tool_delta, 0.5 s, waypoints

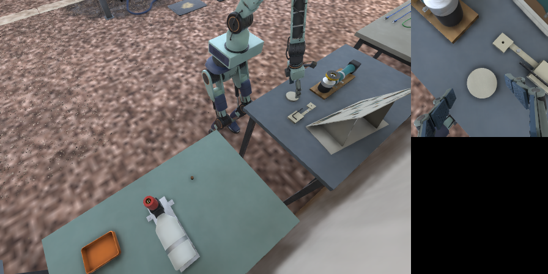R 507 798 809, 33 94 3, 6 1 -100, 105. Base. Camera 1690, -2 86 52, 100 2 0

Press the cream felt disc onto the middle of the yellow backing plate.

R495503524500500499500 B500500500
